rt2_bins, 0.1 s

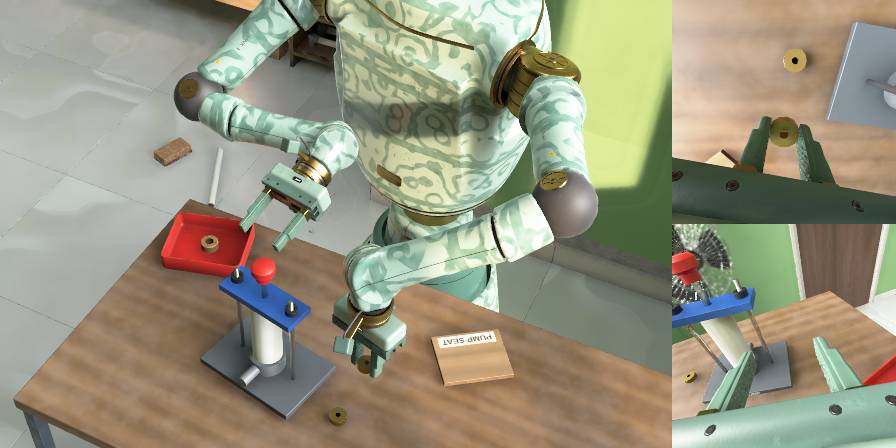R 463 -24 158, 95 6 -31, 7 -100 0, 64. L 509 250 86, 1 0 -100, -1 -100 0, 29. Base. Camera 1299 878 1394, -53 -47 -70, -67 74 1

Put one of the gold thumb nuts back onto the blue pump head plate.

0 128 128 128 128 128 128 107 128 126 145 128 128 167 198 128 128 128
